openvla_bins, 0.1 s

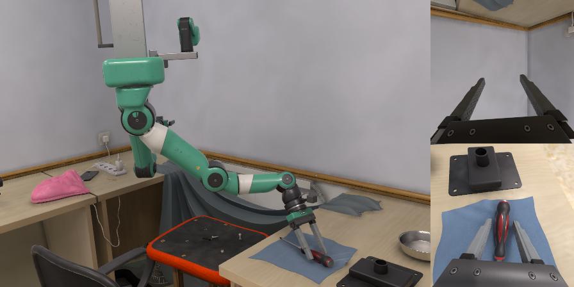R 315 341 1227, 34 87 -35, -87 15 -47, 48. L -271 -115 2128, 11 -16 98, -99 3 11, 80. Base. Camera 1399, -5 -97 -22

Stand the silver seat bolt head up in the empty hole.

126 122 130 128 127 122 154 128 128 128 128 128 128 255 128 128 128
